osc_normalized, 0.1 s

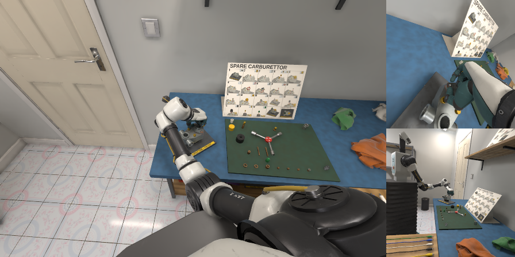R 540 -281 97, 1 -5 -100, 29 -96 5, 6, tips 17 32 106, 18 62 108, 6 44 74, -10 41 66, -21 39 60. Base. Head -26 49. Camera 68 -37 694, 58 -28 -76, -43 -90 0

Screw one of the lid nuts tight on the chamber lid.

[0.002, 0.001, -0.002, 0.001, 0.003, 0.007, 0.87, 0.000, 0.000, 0.000, 0.000, 0.000, 0.000, 0.000, 0.000, 0.000, 0.000, 0.000, 0.000, 0.000, 0.000, 0.000, 0.000, 0.000, 0.000, 0.000, 0.000]
